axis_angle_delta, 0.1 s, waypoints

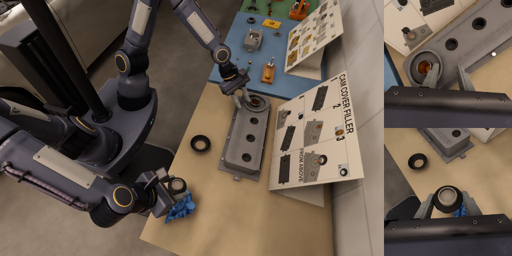R 421 -231 147, 37 55 -75, 83 -55 1, 55. L 555 200 112, 58 -18 -80, -61 -74 -28, 37. Base. Camera 524 -397 739, -17 53 -83, 95 31 0

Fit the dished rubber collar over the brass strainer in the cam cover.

right position: 0.0 0.0 0.0; rotation: 0.54 -0.11 0.83 0.5; gripper: 4.6
left position: -2.0 -2.1 -0.7; rotation: 0.39 -0.06 -0.92 15.4; gripper: 2.5
base: 0.0 0.0 0.0
